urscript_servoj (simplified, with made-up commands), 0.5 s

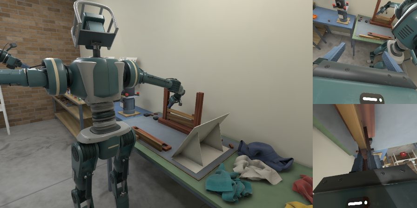R joints 111 130 -120 68 -61 58 -74, 146 -727 184, 60 1 -80, -2 100 0, 15. L joints 96 83 -75 106 150 -83 -61, 362 258 528, -3 -86 -51, -100 4 -1, 110. Torso joints 481. Base. Camera -887 383 620, 71 -65 -26, -67 -74 3
right: servoj([1.9422, 2.2636, -2.0868, 1.1880, -1.0654, 1.0061, -1.2900])
right: rq_move(220)
left: servoj([1.6821, 1.4479, -1.3026, 1.8512, 2.6211, -1.4470, -1.0674])
left: rq_move(0)
set_torso([0.481])
set_base([0.000, 0.000, 0.0000])

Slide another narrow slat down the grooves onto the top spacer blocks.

right: servoj([1.9085, 2.2761, -2.0498, 1.2013, -1.0614, 1.0255, -1.2869])
right: rq_move(186)
left: servoj([1.6819, 1.4494, -1.3025, 1.8518, 2.6217, -1.4473, -1.0683])
